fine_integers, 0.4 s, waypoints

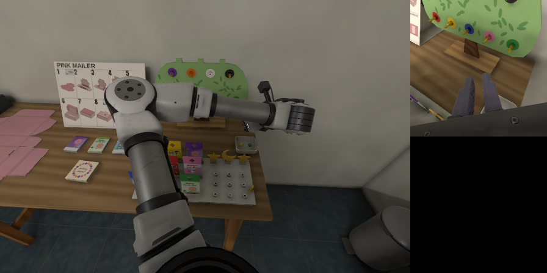R 755 -110 967, 75 42 -51, 58 -79 21, 14. Base. Camera 252 2 1341, 72 2 -69, 3 -100 0
75508,-10987,96723,-24411,-9651,-14831,1397,0,0,0

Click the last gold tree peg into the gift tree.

70845,-12525,93979,-21718,-15417,-12038,1397,1,0,0
